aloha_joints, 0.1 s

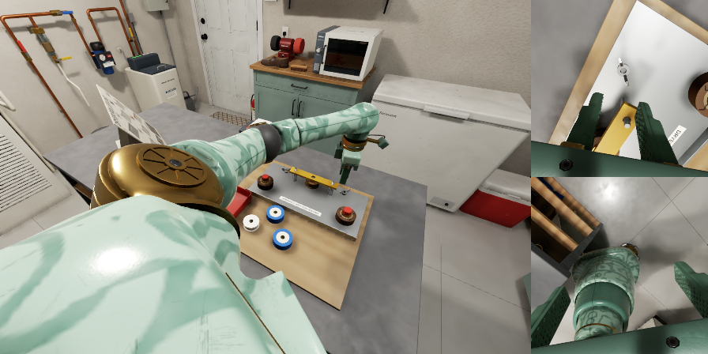R joints 79 46 -80 124 -139 116 -142, 374 -172 163, 0 0 -100, 0 -100 0, 110. L joints 62 46 -50 62 100 -113 3, 550 433 97, 1 0 -100, -67 -75 -1, 35. Torso joints 392. Base. Head 64 42. Camera 85 74 575, 32 66 -68, 90 -44 0
[1.090, 0.794, -0.867, 1.084, 1.749, -1.965, 0.054, 0.32, 1.377, 0.798, -1.397, 2.160, -2.422, 2.033, -2.482, 1.00, 0.392, 0.000, 0.000, 0.000, 1.115, 0.741]

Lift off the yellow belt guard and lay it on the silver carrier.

[1.029, 0.925, -0.831, 1.205, 1.827, -1.994, -0.059, 0.35, 1.377, 0.798, -1.398, 2.161, -2.423, 2.033, -2.482, 1.00, 0.392, 0.000, 0.000, 0.000, 1.114, 0.741]
